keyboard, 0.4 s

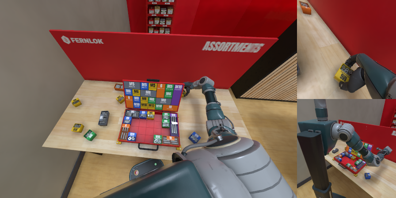R 290 668 530, -16 98 -9, -43 1 90, 49, tips 15 13 124, 24 79 125, 7 76 125, -9 40 59, -21 40 53. Base. Head -20 55. Camera 712, 0 82 57, 100 0 0

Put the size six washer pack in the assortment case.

> d17 r68 s43 q9 l2 x15 ring -1 1 -2 little 0 1 -2
